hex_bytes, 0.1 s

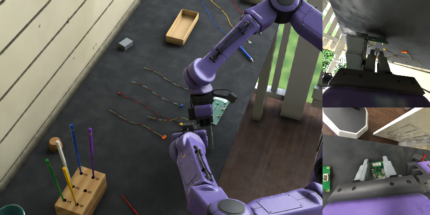R 140 1199 1011, 14 83 -54, -9 -53 -84, 39. L 91 1179 1037, 11 58 81, -98 18 1, 13. Camera 1228, 0 72 69, 100 0 0

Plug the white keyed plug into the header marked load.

800800800800800800B17800800800800800800FFF
